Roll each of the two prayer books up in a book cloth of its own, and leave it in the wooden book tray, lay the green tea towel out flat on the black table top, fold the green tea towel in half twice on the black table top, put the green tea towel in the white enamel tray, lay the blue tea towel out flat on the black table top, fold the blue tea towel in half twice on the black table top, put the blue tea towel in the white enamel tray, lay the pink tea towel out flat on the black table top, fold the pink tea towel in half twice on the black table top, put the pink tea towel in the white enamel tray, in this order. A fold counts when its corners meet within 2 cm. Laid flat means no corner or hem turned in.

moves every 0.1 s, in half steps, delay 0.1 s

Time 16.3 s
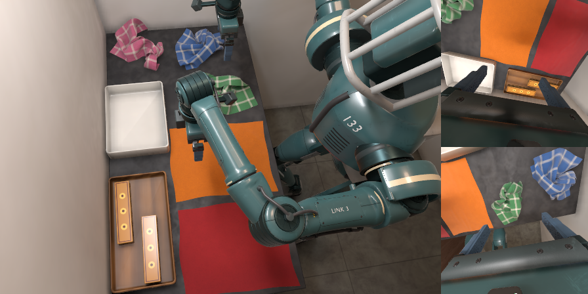C565 R516706431499600500485499599110e571643482 L497699346501600500514500401110e535657283

hold
L496500499500498500500
L481504493505488503500e497514494
L453510482509470507500e495532491
L426520464513450506500e492550489
L407534440515430506500e494568483
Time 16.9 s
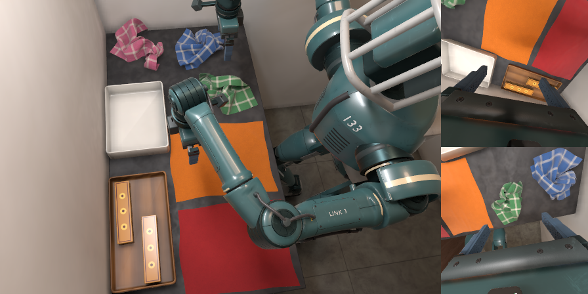C565 R516706431499600500485499599110e571644482 L487701342497600506535506407110e535663282

L397556409515414504500e497584478
Re500500500 L401582378510402501500e503590475
L418608356505396495500e509594477
L447624346501398492500e515590474
L477630348496408486500e523582475
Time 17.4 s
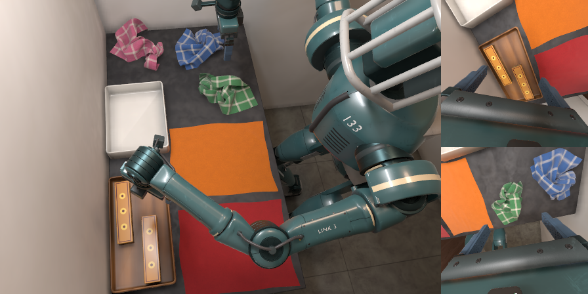C565 R516706431499600501485499599110e571643482 L464728306493600507597508477110e536687276

L500620365492422485500e522568483
L514596397490442487500e518552487
L513560436493464493500e513532490
L506526471495484497500e508514497
hold
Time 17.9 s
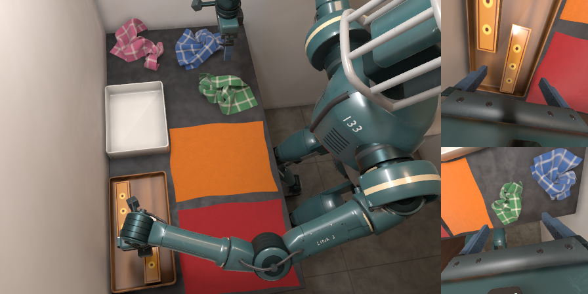C565 R516706431499600501485499599110e571643482 L466745286500600500599500515110e540698273

hold
hold
L500506500500500500488
L498514502500500500472
L496522503
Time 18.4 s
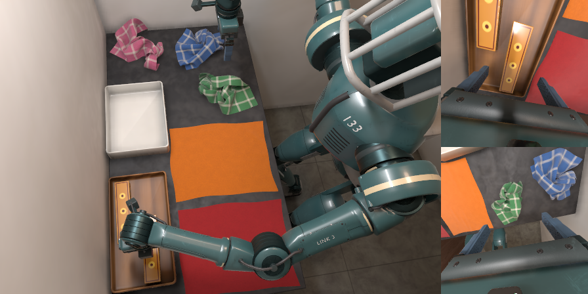C565 R516706431499600501485499599110e571643482 L466747287500600500599500515095e540699273

L496524503500500500477
L498526500
L498526500500500502493
L498524500
L500522500500500500500
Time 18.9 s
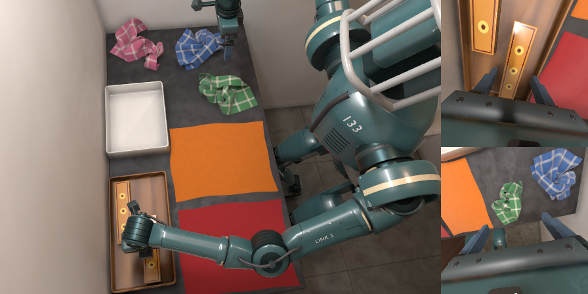C565 R516706431499600501485499599110e571643482 L465754287500600500599500515070e540701275

L500524502
L500526500
L500524500
L500522500500500500497
L500520500500500500497
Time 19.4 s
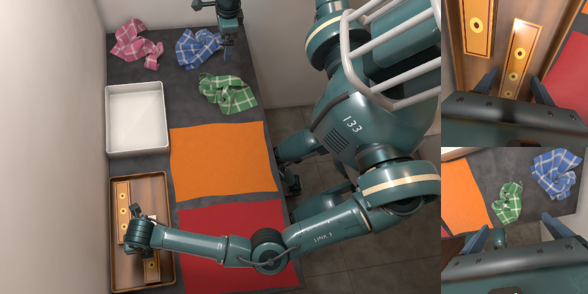C565 R516706431499600501485499599110e571643482 L465760287500600500599500515069e540703277

L500518500500500500497
L500512500
L500508500
hold
hold
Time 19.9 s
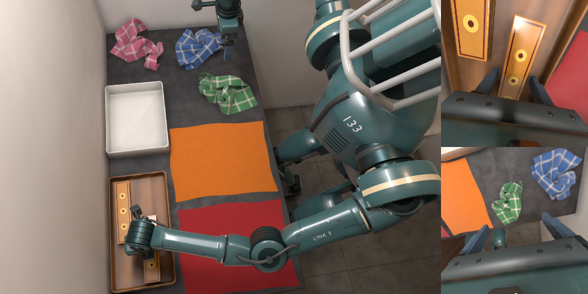C565 R516706431499600501485499599110e571643482 L465763287500600500599500515066e540703277

L500500500500500500460
L500500500500500500460
L500500500500500500460
L500500500500500500460
L500500500500500500490
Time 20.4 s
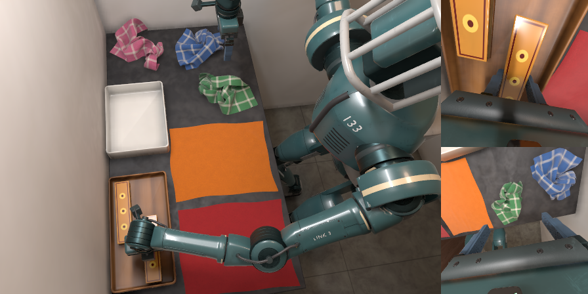C565 R516706431499600501485499599110e571643482 L465763287500600500599500515046e540703277

L500500500500500500490
L500500500500500500490
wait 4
L500490500
L500480500
L500468500
L502462500
L502460500
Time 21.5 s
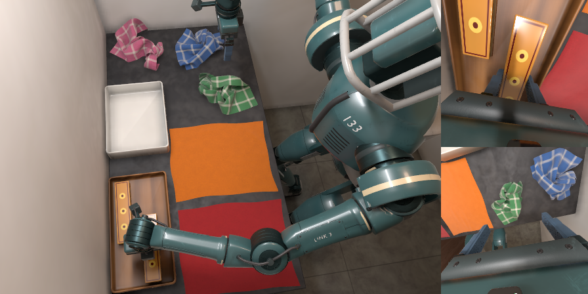C565 R516706431499600501485499599110e571643482 L466756287500600500599500515046e540702275

L502464500
L502470502
L504476499
L510482499
L518488500
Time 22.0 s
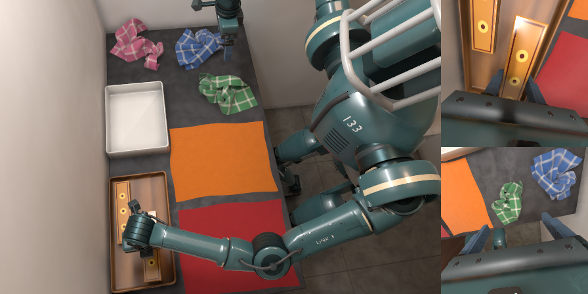C565 R516706431499600501485499599110e571643482 L467750287500600500599500515046e541700272

L528492500
L540492499e528528466
L548492499
L555494501
L559494500
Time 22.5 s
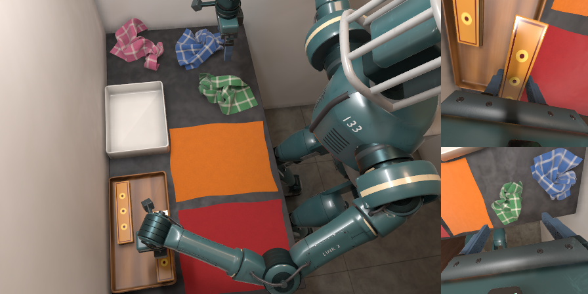C565 R516706431499600500485499599110e571644482 L478748287500600500599500515046e548707263

L561494500500500500500e538514456
L557496500e536502455
L555498501e532492455
L551500503e531490459
L551502503e530496468
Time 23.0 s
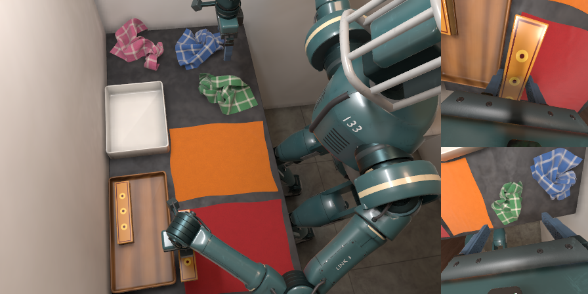C565 R516706431499600500485499599110e571644482 L495747287500600500599500515046e558707251

L551506501
L553510501
L553512503
L551514503
L545514502
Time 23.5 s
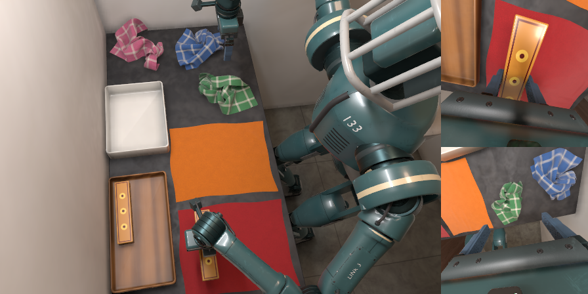C565 R516706431499600501485499599110e571643482 L508750288500600500599500515046e568709244

L540514501
L533516502
L524516501
L516518500
L510522501
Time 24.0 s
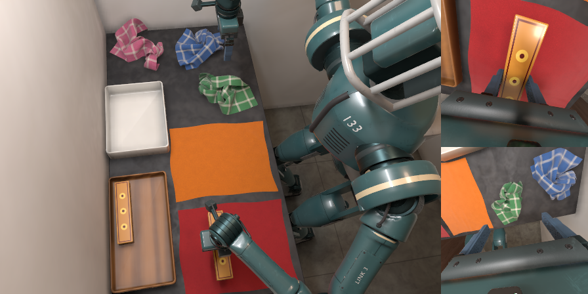C565 R516706431499600500485499599110e571643482 L516755288500600500599500515046e574710241

L506524501
L504524499
L504520499
L504516499
L502508500
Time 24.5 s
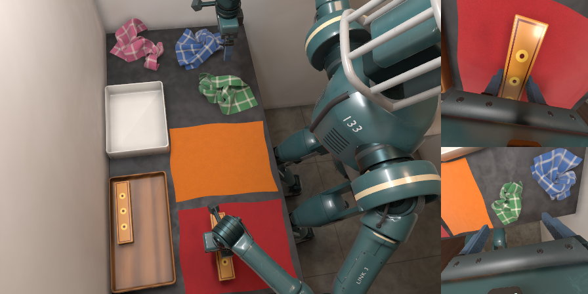C565 R516706431499600501485499599110e571643482 L518761288500600500599500515046e576712241

hold
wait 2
L500502500
L500506500
L500508502
L500510502
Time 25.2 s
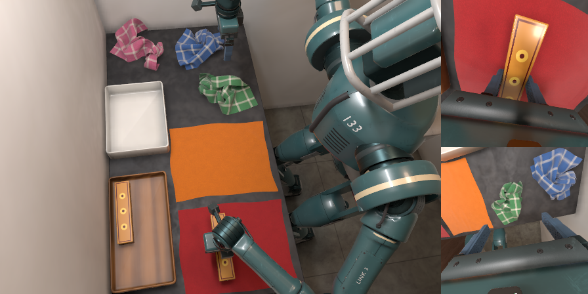C565 R516706431499600501485499599110e571643482 L518762288500600500599500515046e576713241

L500510500
L500506500
L500502500
hold
hold
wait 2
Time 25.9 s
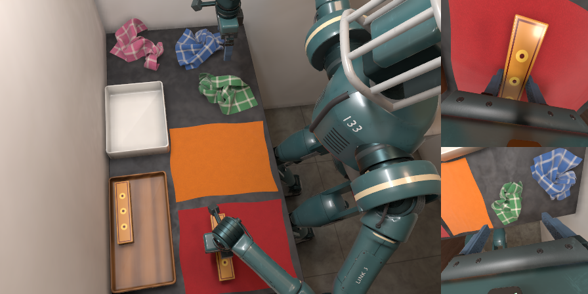C565 R516706431499600501485499599110e571643482 L518764289500600500599500515046e576713241

L500500500500500500517
hold
hold
hold
L500498500
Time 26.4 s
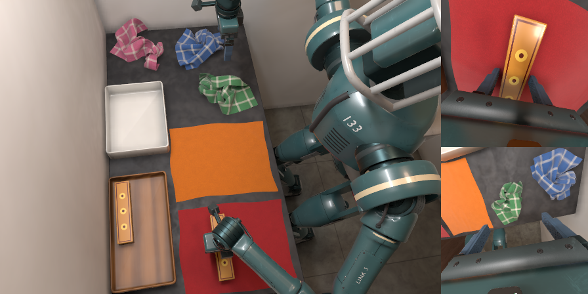C565 R516706431499600501485499599110e571643482 L518764289500600500599500515063e576713241

L500492500
L500484500
L498474500
L496464501
L496458501
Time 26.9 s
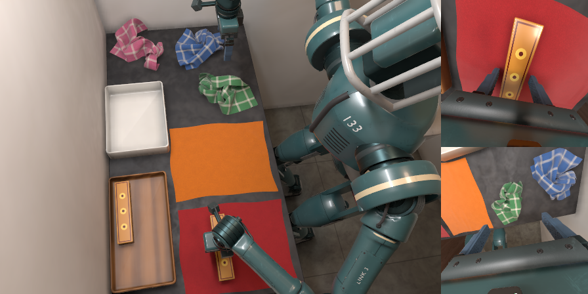C565 R516706431499600501485499599110e571643482 L517758289500600500599500515063e575712241

L494460503
L494466503
L492474503
L486482504
L479488507500500502500
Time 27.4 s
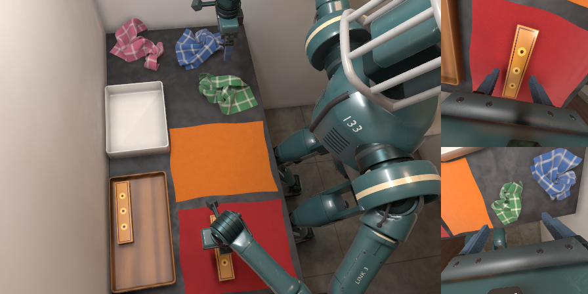C565 R516706431499600501485499599110e571643482 L514750289500600500599500515063e572709241

L467494513499500504500
L456494516499500504500
L442494522499500506500
L435494525499500508500
L429494528499500508500
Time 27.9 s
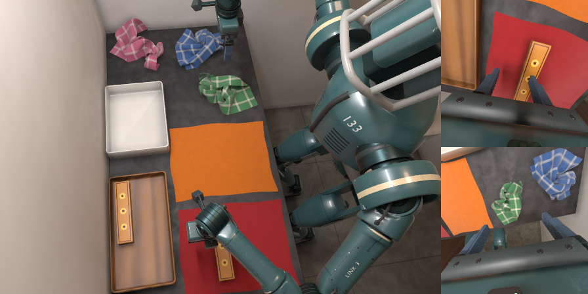C565 R516706431499600501485499599110e571643482 L502748294495600499599505515063e562709248

L423494529499498508497
L419496529499498510497
L419496531499500510500
L419496531497500510500
L421496529497500510500e458490558
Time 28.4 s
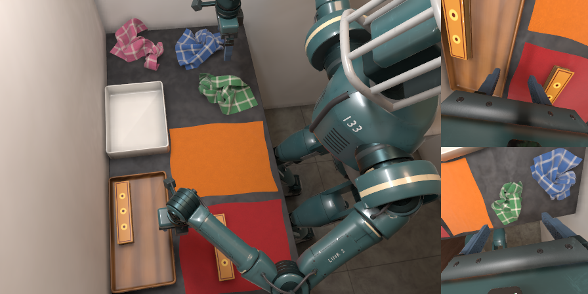C565 R516706431499600501485499599110e571643482 L480747302487599498598513516060e549706262

L425498528499500510500
L429500528499500510500
L438500523499500508500
L446500519499500506500
L452504517499500506500
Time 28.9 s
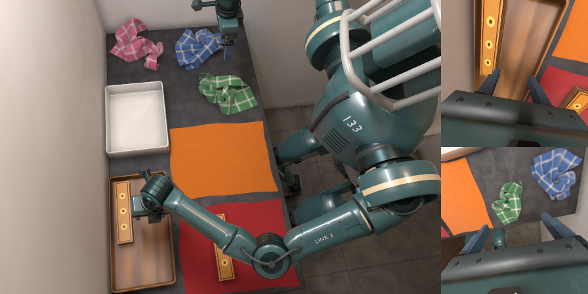C565 R516706431499600501485499599110e571643482 L462747309480598497597520516060e539701276

L458510516499500506500
L461516513501500506500
L461522513
L465526513499500504500
L469524512499500504500
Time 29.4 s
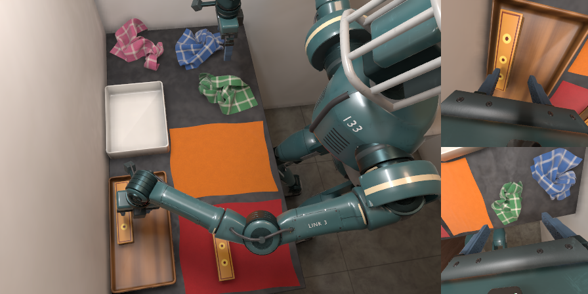C565 R516706431499600501485499599110e571643482 L451752312476597496596524516060e535698289

L475520509
L483516506500500502500
L490508503
hold
hold
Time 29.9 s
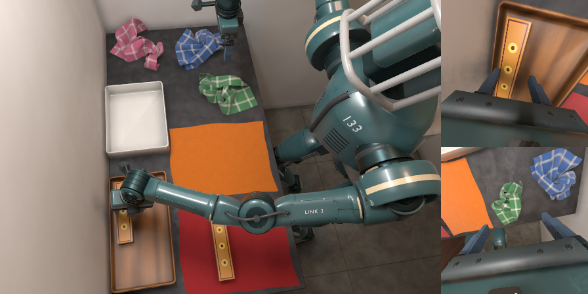C565 R516706431499600501485499599110e571643482 L447755314475597496595526516060e533695297

hold
L500502500
L500504500
L500506502
L502508500
L502510500
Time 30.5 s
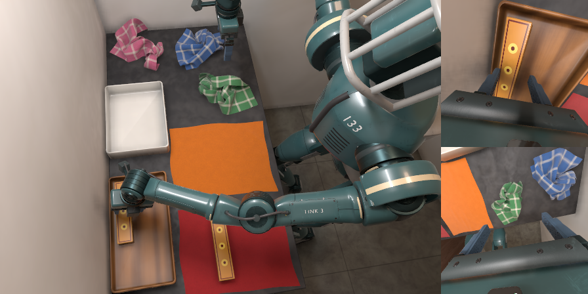C565 R516706431499600501485499599110e571643482 L447756314475597496595526516060e534696297

L500512500
L500512502
L500510502500500502500
L500510500
L502512500
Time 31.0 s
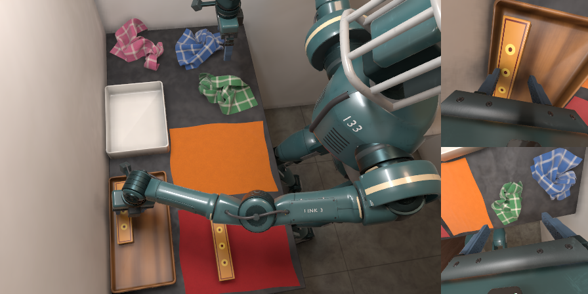C565 R516706431499600501485499599110e571643482 L447759314474596496595526516060e534697298

L502512502
L500510500
L500500500
hold
hold
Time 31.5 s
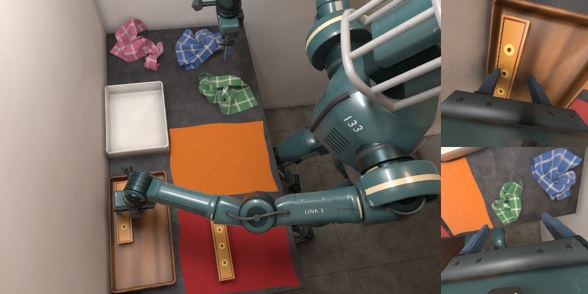C565 R516706431499600501485499599110e571643482 L447760314474596496595527516060e534698298

hold
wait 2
L502500500
L506502501
L510504501
L512506500
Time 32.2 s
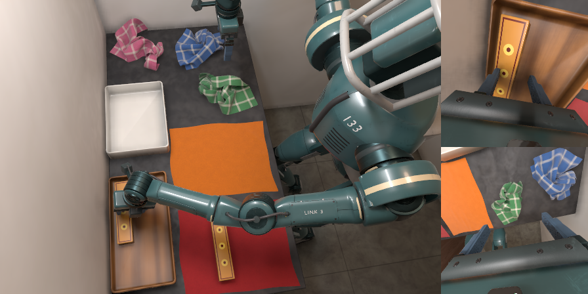C565 R516706431499600501485499599110e571643482 L448760314474596496595527516060e535699295

L514506500
L518506502
L520506501
L523506503
L523506503
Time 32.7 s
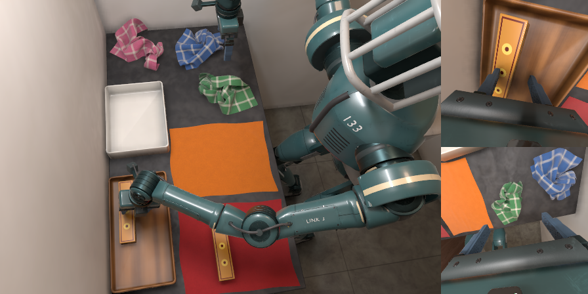C565 R516706431499600500485499599110e571643482 L452760315473596496595527516060e537703288

L522506501
L522506501
L522506501
L521506503
L521506503
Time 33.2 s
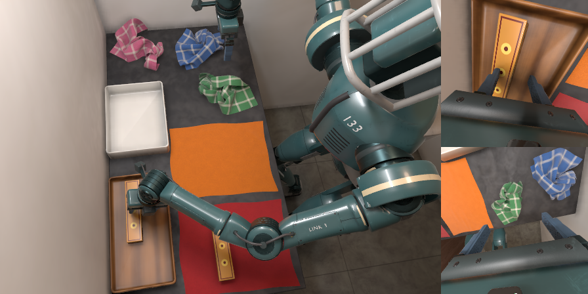C565 R516706431499600500485499599110e571643482 L458760316473596496595527516060e539706282

L519506503
L516506502500500498500
L514506500
L512506500
hold
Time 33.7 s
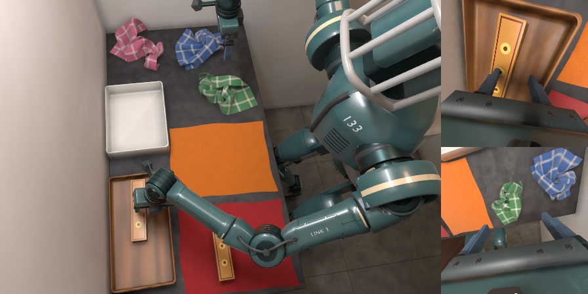C565 R516706431499600500485499599110e571643482 L461760316473596496595527516060e541707279

L504506499
L504506499
hold
hold
L500500498499500496503
L498492498499500494504
